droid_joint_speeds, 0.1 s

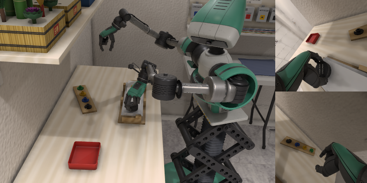R joints 68 67 -28 100 69 -89 20, 542 -381 273, 1 1 -100, 100 1 1, 17, tips 15 24 124, 15 68 126, 6 43 74, -10 40 66, -21 39 60. L joints 102 2 -101 98 68 -107 139, 427 -62 81, 1 -1 -100, -71 -70 0, 50, tips 14 -13 124, 24 -78 126, 6 -78 125, -10 -43 56, -22 -42 51. Torso joints 230. Base. Camera 613 1098 864, -15 -85 -51, -99 15 4

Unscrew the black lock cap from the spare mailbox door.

[0.01, -0.01, -0.01, -0.02, -0.01, 0.00, -0.01, 0.83, 0.000, 0.000, 0.000, 0.000, 0.000, 0.000, 0.000, 0.000, 0.000, 0.000, 0.000, 0.000, 0.000, 0.000, 0.000, -0.08, -0.11, 0.06, -0.27, 0.16, -0.18, 0.29, 0.62, -0.015, 0.130, 0.020, 0.005, -0.076, 0.010, 0.000, -0.065, 0.015, 0.000, 0.000, 0.000, 0.000, 0.000, 0.000, -0.001, 0.000, 0.000, 0.00]
